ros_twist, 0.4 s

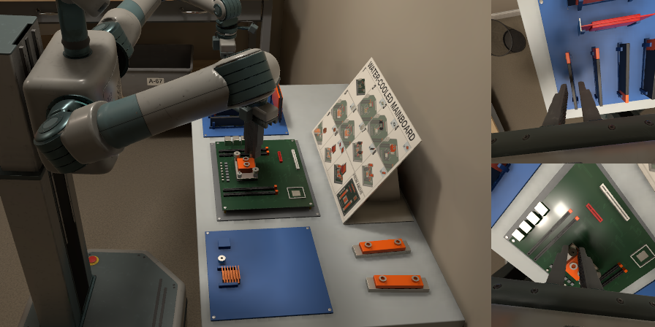R 491 41 919, 0 0 -100, 69 -72 0, 21. L 403 425 923, 0 0 -100, 10 -99 0, 23. Base. Camera 444 -1229 1863, 2 79 -61, 100 0 4

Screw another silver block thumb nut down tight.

right_twist: {linear: {x: 0.001, y: -0.001, z: -0.002}, angular: {x: 0.01, y: 0.02, z: 1.94}}
right_gripper: {position: 0.021}
left_twist: {linear: {x: 0.000, y: 0.000, z: 0.000}, angular: {x: 0.00, y: 0.00, z: 0.00}}
left_gripper: {position: 0.023}
cmd_vel: {linear: {x: 0.000, y: 0.000}, angular: {z: 0.000}}
